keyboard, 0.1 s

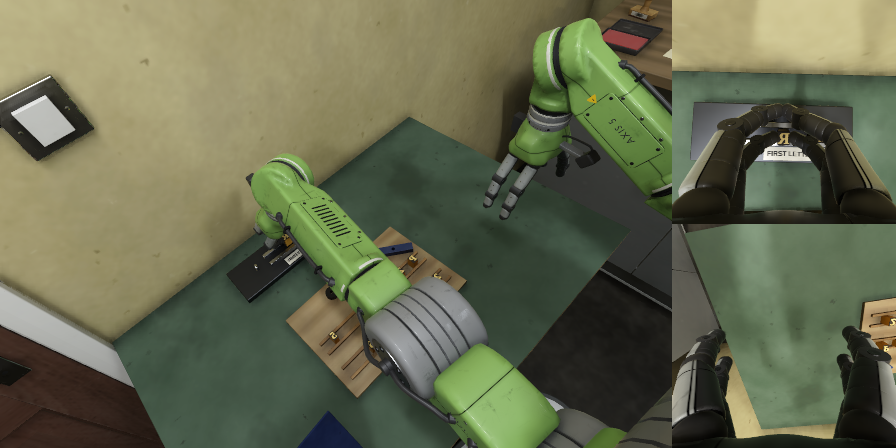R 260 573 484, 0 100 0, -82 0 -58, 126, tips 18 -74 147, 18 74 147, -18 74 147, -18 -74 147. L -222 641 488, -30 89 34, 75 0 66, 0, tips 18 3 146, 18 -7 146, -18 -13 146, -18 13 146. Base. Camera 703, -12 79 60, 99 16 0

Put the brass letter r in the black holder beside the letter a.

L> f4
